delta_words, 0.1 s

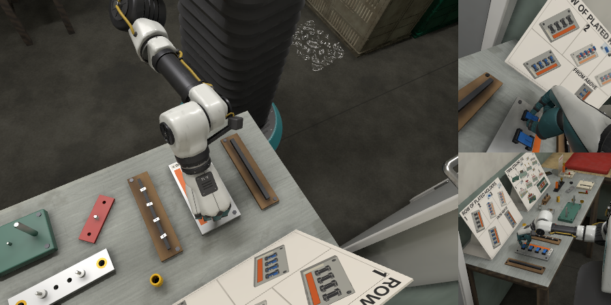R 19 655 208, 3 100 -5, 46 -6 -88, 3, tips 15 34 125, 16 58 126, 6 45 64, -10 42 58, -21 42 52. Base. Camera 684, 7 88 47, 100 -8 0

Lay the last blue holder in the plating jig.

R down 1 close 2t500502499i500498499m500500500r500499501l500500500
